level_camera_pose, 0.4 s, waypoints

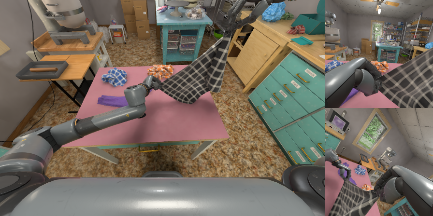R 256 148 464, -28 94 19, -80 -34 50, 0, tips 14 46 120, 24 52 123, 6 57 124, -13 51 121. L -13 433 464, 62 70 34, 31 19 -93, 0, tips 16 -46 120, 24 -55 124, 6 -56 125, -13 -51 121. Base. Head 0 54. Camera 696, 0 81 58, 100 0 0
R564537366472594519420466550000t500500500i500500500m500500500r500500500 L497608366562570534531519407000t500500500i500500500m500500500r500500500 B500500500 E500500

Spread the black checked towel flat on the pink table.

R571545368473595514413470540000t508522488i499486493m500492497r500501500 L488596366556578526515521403000t506478488i499518492m500510496 B499500500 E500498
